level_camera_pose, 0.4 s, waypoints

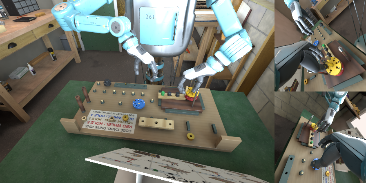R 25 356 511, -1 100 0, 83 1 -55, 64, tips 15 7 124, 24 86 125, 6 86 126. L 213 399 452, 0 100 -1, 100 0 -5, 28, tips 17 -25 125, 24 -68 126, 6 -68 125. Base. Camera 1306, -2 66 75, 100 3 0
R506589378499600500583501445064t500500500i500500500m500500500 L553600363500600499600500495028t500500500i500500500m500500500 B500500500

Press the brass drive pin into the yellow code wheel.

Rt500499500 L554597363500600500600500495029t500499500
